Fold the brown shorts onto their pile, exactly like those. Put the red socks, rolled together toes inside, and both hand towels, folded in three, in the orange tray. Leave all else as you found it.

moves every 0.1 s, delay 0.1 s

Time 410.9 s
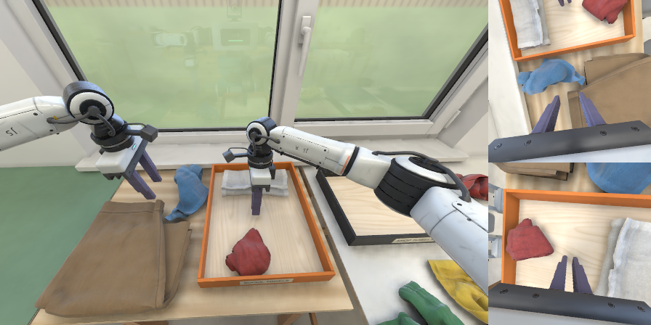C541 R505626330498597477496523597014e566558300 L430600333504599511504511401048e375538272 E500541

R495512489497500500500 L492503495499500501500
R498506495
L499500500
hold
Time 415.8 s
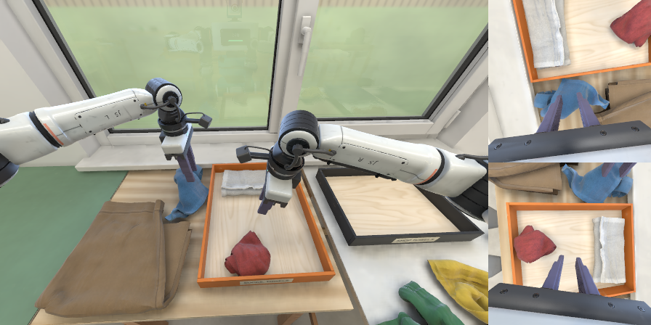C541 R510604325485597520519483597030e593551292 L455605354503600504504504400036e403540295 E500541

R506485505509504506500 L506506504500500499500
R506486505508503510503 L504506503
R506488505506502512500 L503506502500500500500
R506487506505501514500 L503506501
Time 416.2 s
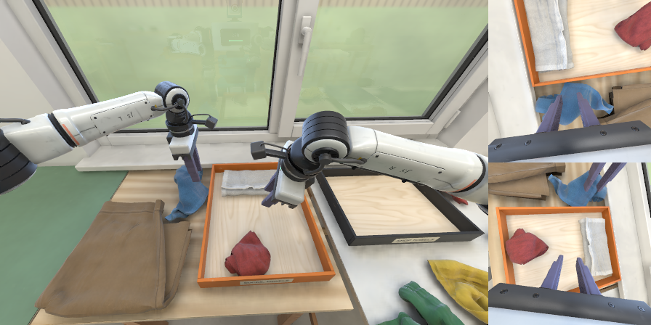C541 R513599327478592533527473593033e600551288 L457607356504600504504504400036e405541296 E500541

R506487506505501515500 L503506502
R506487505505501515503 L502506502
R506487505505501514500 L502507501
R507487505505501514500 L502507501
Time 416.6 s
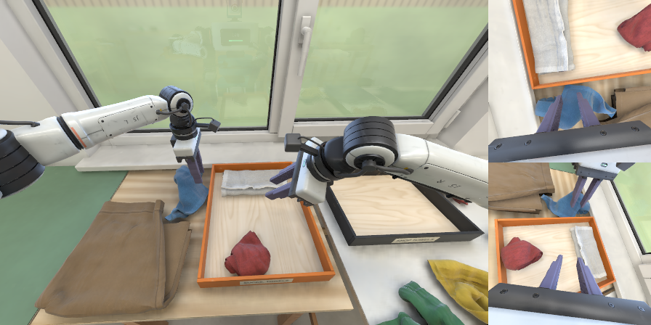C541 R516592330457580541535473590036e614554275 L458611357503600504504504400036e407542297 E500541

R507487505506501515500 L502507501
R506487506506501515503 L501507501
R506487506505501515500 L501507500
R506487505505501514500 L501507500
